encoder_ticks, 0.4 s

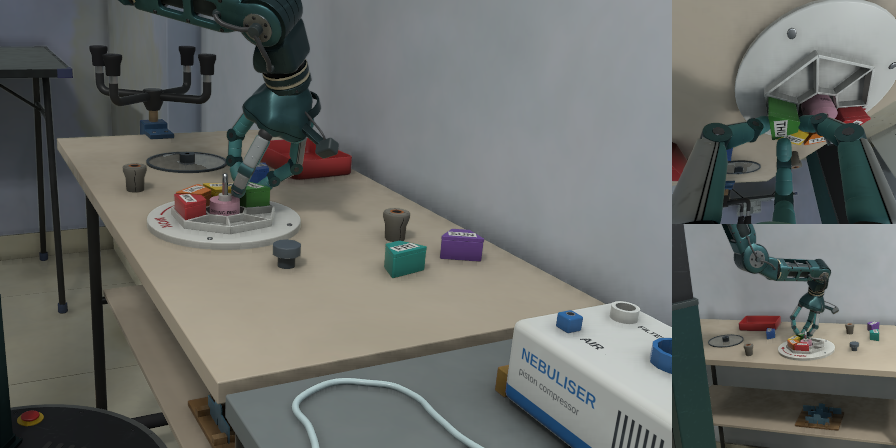R joints 8 11 69 27 -75 142, 385 12 50, -43 11 -90, -79 -53 32, 27, tips 0 -25 152, 23 13 152, -12 7 149. Torso joints 812. Base. Camera 666 -1003 338, -14 94 -31, 98 16 5
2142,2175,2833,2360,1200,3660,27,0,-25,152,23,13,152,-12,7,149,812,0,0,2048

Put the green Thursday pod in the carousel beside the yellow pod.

2142,2175,2829,2360,1203,3658,27,0,-26,152,24,13,152,-12,7,149,812,0,0,2048
